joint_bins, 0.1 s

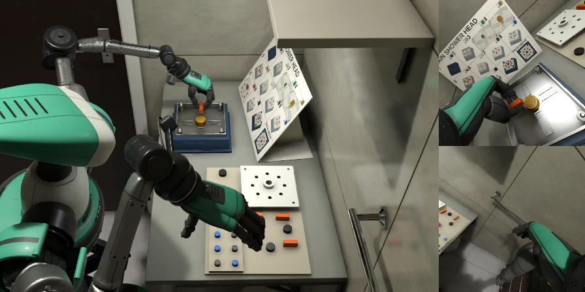R joints 137 52 -64 87 -91 116 -145, 439 -272 485, 0 0 -100, 100 0 0, 96, tips 15 -12 123, 21 106 124, 4 106 125, -13 107 122, -28 104 102. L joints 58 122 -64 109 118 -37 -17, 384 550 101, 2 -1 -100, -100 0 -2, 7, tips 16 -35 124, 24 -57 125, 7 -58 125, -10 -43 56, -22 -42 51. Torso joints 206. Base. Camera 427 -762 1154, 1 72 -69, 100 -1 1

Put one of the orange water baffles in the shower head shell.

128 128 128 128 128 128 128 255 128 128 128 128 128 128 128 128 128 128 128 128 128 128 128 126 127 125 127 126 133 131 0 128 128 128 128 128 128 128 128 128 128 128 128 128 128 128 128 128 128 128
